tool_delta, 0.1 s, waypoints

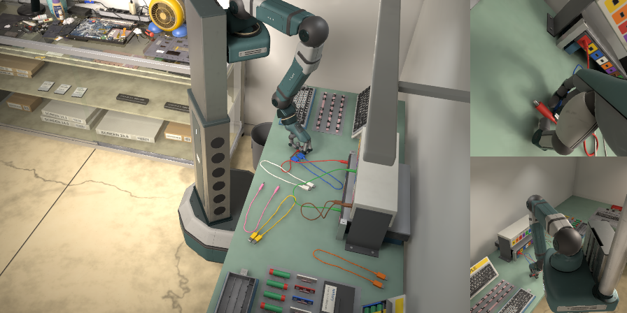R 267 1256 1343, -7 100 -7, 74 0 -67, 12, tips 18 28 106, 17 66 108, 6 43 74. Base. Camera 1255, 0 69 72, 100 0 0

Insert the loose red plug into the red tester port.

R500500502500500500501i500499499m500500500 B500500501
